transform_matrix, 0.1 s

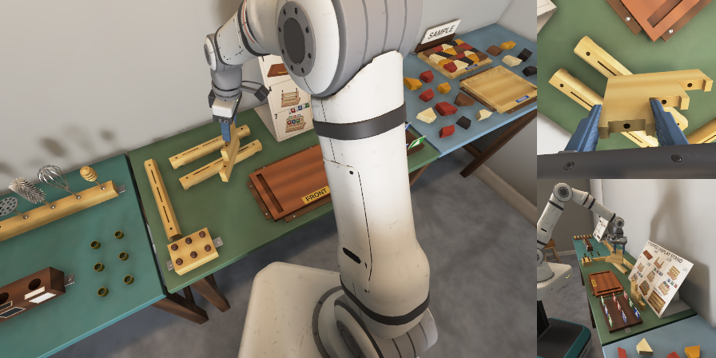R 481 360 147, -2 8 -100, -100 0 2, 54. Camera -7 163 673, 54 10 -83, 18 -98 0
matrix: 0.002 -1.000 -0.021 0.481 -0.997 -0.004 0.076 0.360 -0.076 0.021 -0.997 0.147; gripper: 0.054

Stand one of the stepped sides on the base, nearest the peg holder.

matrix: 0.263 -0.964 -0.043 0.454 -0.964 -0.264 0.030 0.327 -0.040 0.033 -0.999 0.148; gripper: 0.044
